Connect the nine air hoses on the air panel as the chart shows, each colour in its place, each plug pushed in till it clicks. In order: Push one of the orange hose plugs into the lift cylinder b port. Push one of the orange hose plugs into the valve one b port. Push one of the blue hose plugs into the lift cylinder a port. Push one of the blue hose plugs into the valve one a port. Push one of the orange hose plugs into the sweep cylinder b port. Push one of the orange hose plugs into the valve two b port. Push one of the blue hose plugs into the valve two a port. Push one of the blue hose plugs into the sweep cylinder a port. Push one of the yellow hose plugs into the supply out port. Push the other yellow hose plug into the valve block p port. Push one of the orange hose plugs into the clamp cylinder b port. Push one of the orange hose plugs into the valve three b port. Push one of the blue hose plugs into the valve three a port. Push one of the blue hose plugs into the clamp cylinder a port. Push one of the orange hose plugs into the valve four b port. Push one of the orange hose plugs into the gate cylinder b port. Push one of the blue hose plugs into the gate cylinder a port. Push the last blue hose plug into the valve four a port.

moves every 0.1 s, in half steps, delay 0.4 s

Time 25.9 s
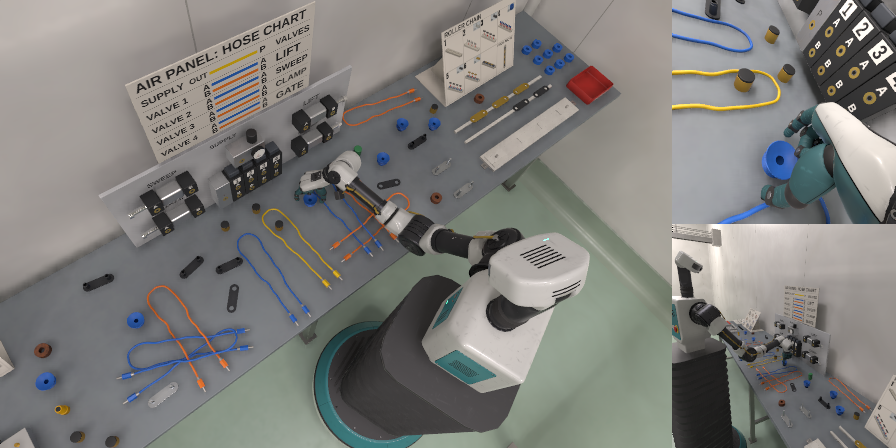C564 R518853437500600491400500504046t515505624i515589625m506544574r490540565l479539559e597804386

R501426498
R501424498
R501432498
R500450496
hold
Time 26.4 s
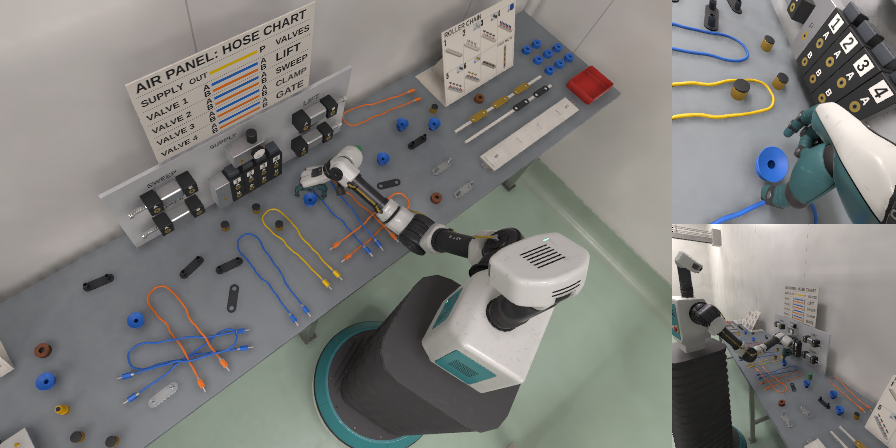C564 R518843437500600492400500504046t515505624i515589625m506544574r490540566l479539560e598804387

hold
R501496498
R501496498
hold
Rt500498500i500502500
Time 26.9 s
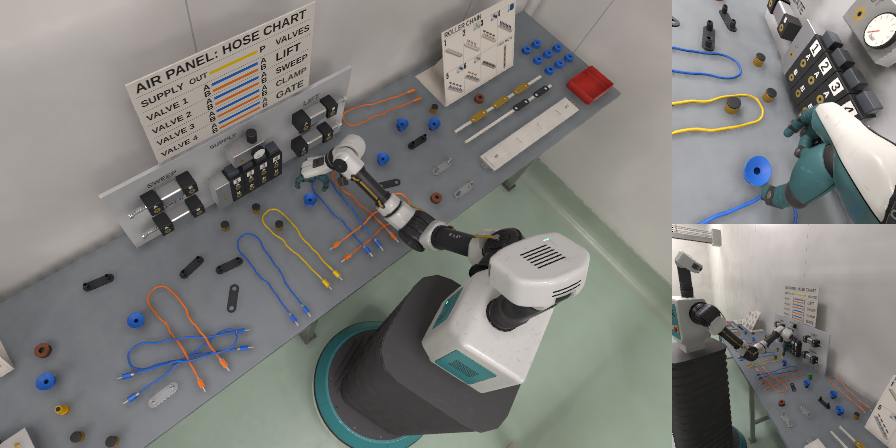C564 R518832437500600491400500504046t515505624i515589625m506544574r490540566l479539560e597802388

Rt500493501i500508501
Rt500487500i500514499
Rt500485499i500514498
hold
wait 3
R527500498496496500500t500510502i500495502
